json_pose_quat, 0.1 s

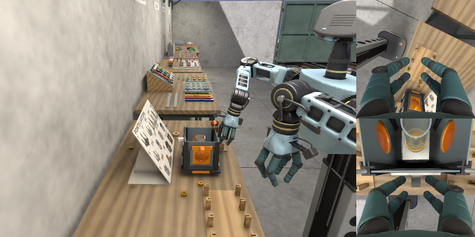R 376 -191 148, 24 0 -97, 0 -100 0, 37, tips 18 -26 131, 19 26 131, -19 25 131, -19 -24 131. L 325 292 296, 0 0 -100, 93 37 0, 22, tips 19 19 131, 19 -19 131, -19 -19 131, -19 19 131. Base. Camera 569 807 676, 2 -92 -39, -100 -3 0
{"right": {"position": [0.376, -0.191, 0.148], "rotation": [0.001, 0.992, 0.001, 0.123], "gripper": 0.037, "thumb": [0.018, -0.026, 0.131], "index": [0.019, 0.026, 0.131], "middle": [-0.019, 0.025, 0.131], "ring": [-0.019, -0.024, 0.131]}, "left": {"position": [0.325, 0.292, 0.296], "rotation": [0.002, -0.560, -0.829, 0.001], "gripper": 0.022, "thumb": [0.019, 0.019, 0.131], "index": [0.019, -0.019, 0.131], "middle": [-0.019, -0.019, 0.131], "ring": [-0.019, 0.019, 0.131]}, "base": [0.000, 0.000, 0.000]}

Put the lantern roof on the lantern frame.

{"right": {"position": [0.377, -0.191, 0.168], "gripper": 0.035, "middle": [-0.019, 0.026, 0.131], "ring": [-0.019, -0.025, 0.131]}, "left": {"position": [0.324, 0.293, 0.296], "middle": [-0.019, -0.020, 0.131], "ring": [-0.019, 0.020, 0.131]}}
